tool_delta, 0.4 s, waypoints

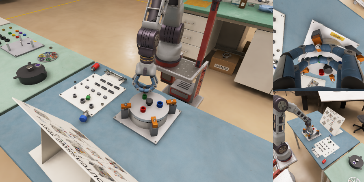R 52 573 691, -2 99 -13, 99 0 -16, 11, tips 19 -15 130, 18 13 131, -18 8 131, -18 -8 131. Base. Camera 665, 2 64 77, 100 -2 0

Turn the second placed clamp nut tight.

R504512501490501425489t500508496i500487493m500489493r500510493 B500500500
